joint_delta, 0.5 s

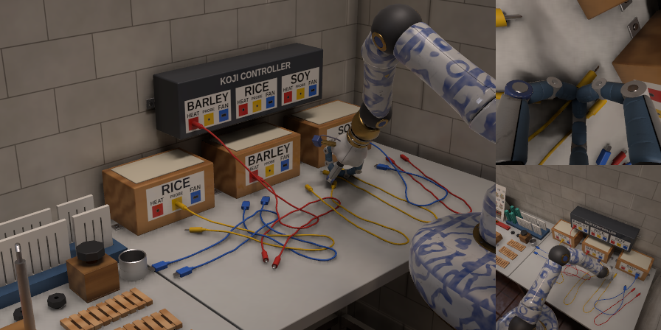R joints -4 56 -30 97 107 25 -40, 662 -164 808, 56 -6 -83, 32 -90 29, 2, tips 0 -10 131, 6 3 128, -8 6 131. Torso joints 532. Base. Camera -500 1107 1548, 70 -60 -38, -65 -76 -1

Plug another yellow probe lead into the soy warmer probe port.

R496467496511452493537498t500504498i498498499m505495496 B500500500
